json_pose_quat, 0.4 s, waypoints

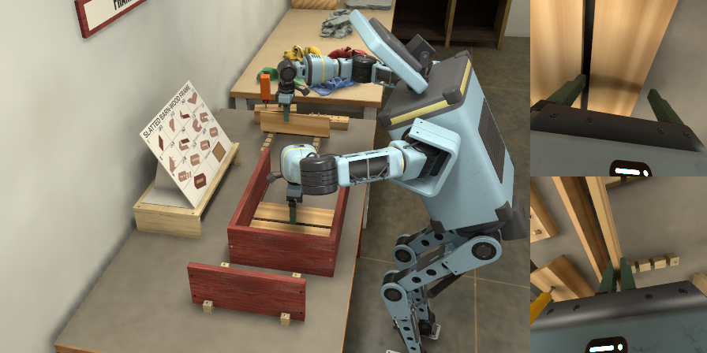R 665 -233 113, 1 0 -100, -16 99 0, 8. L 442 257 34, 1 -1 -100, 17 -99 1, 110. Base. Camera -59 1610 1117, 35 -76 -55, -92 -39 -3
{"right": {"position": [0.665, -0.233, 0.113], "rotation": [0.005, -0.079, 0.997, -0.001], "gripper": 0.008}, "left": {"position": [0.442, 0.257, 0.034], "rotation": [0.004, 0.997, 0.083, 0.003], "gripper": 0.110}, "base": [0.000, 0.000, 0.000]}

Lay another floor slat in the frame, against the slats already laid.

{"right": {"position": [0.600, -0.143, 0.177], "rotation": [-0.014, -0.081, 0.981, 0.174], "gripper": 0.000}, "left": {"position": [0.456, 0.177, 0.130], "rotation": [0.135, 0.987, 0.083, 0.016]}}
